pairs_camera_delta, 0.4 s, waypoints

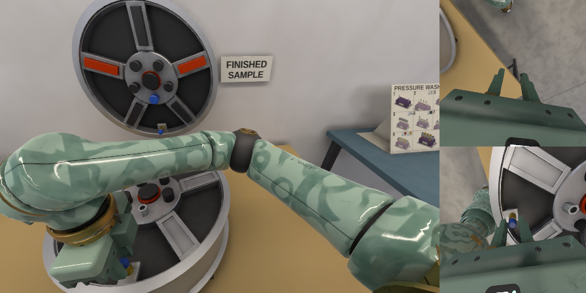R -172 203 295, 0 83 56, -14 -56 82, 24. L -504 258 81, 0 83 56, -67 41 -61, 35. Base. Head -32 34. Camera 528, 0 -83 -56

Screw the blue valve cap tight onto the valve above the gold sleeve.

R: position x=+0 y=+0 z=+0 rotation rx=-0.5 ry=-22.2 rz=-15.1 | L: position x=+0 y=+0 z=+0 | base forward=+0 left=+0 turn_left=+0.0
